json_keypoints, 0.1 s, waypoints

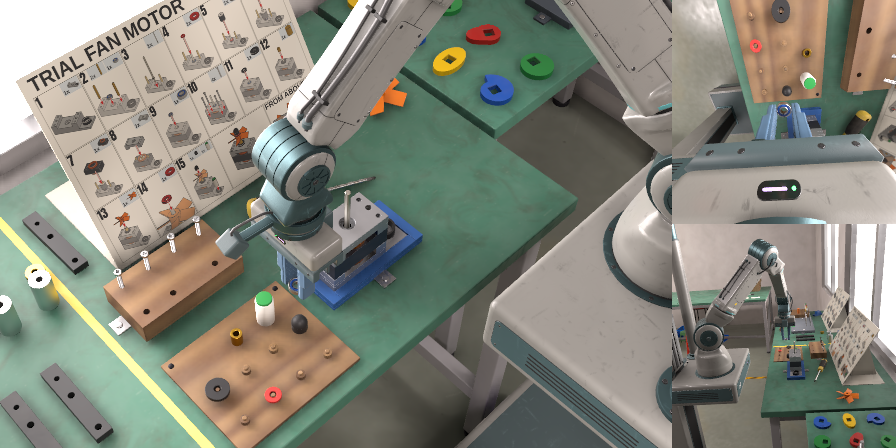R 357 358 133, 0 1 -100, 100 -1 0, 21. Base. Camera -168 802 1117, 45 -43 -78, -69 -72 0
{"arm": {"points": [357.0, 357.4, 253.5, 337.0, 358.6, 133.4, 377.9, 358.1, 133.6]}, "base": [0.0, 0.0, 0.000]}

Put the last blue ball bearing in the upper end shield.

{"arm": {"points": [371.7, 315.3, 278.3, 361.9, 315.7, 158.3, 381.9, 315.7, 158.4]}, "base": [0.0, 0.0, -0.001]}
